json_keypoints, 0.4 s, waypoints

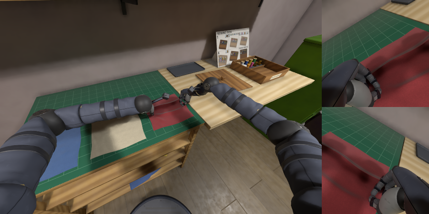R 650 -134 812, -11 20 -97, 87 49 1, 0, tips 16 40 122, 17 54 123, 7 43 68, -10 40 60, -21 40 55. L 569 51 812, 7 -21 -98, -94 -34 1, 0, tips 16 -42 121, 17 -53 122, 7 -44 68, -10 -40 61, -21 -40 55. Base. Head 0 45. Camera 131 0 1306, 71 0 -71, 0 -100 0
{"right": {"points": [662.5, -157.1, 929.4, 641.2, -138.5, 812.3, 658.5, -128.6, 812.4], "thumb": [16.0, 40.1, 121.7], "index": [16.7, 54.1, 122.9], "middle": [6.6, 43.2, 67.9], "ring": [-9.7, 40.1, 60.0], "little": [-21.2, 39.6, 54.6]}, "left": {"points": [560.7, 76.4, 929.4, 559.7, 48.0, 812.4, 578.5, 54.7, 812.3], "thumb": [16.0, -42.1, 121.0], "index": [17.4, -53.1, 121.6], "middle": [6.7, -43.5, 68.2], "ring": [-10.0, -40.1, 60.7], "little": [-20.9, -39.9, 54.7]}, "base": [0.0, 0.0, 0.000], "head": [0.002, 0.787]}

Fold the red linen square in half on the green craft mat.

{"right": {"points": [662.7, -157.1, 929.1, 641.3, -138.5, 812.1, 658.7, -128.6, 812.1], "thumb": [14.4, 38.4, 124.3], "index": [15.7, 56.2, 125.8], "middle": [6.6, 43.5, 74.8], "ring": [-9.7, 40.1, 66.0], "little": [-21.2, 38.6, 59.6]}, "left": {"points": [560.9, 76.3, 929.2, 559.8, 47.8, 812.2, 578.6, 54.5, 812.1], "thumb": [15.7, -42.2, 121.8], "index": [16.9, -53.3, 122.6], "middle": [6.7, -43.6, 63.3], "ring": [-10.0, -41.1, 57.7], "little": [-21.3, -40.9, 51.4]}, "head": [0.003, 0.787]}
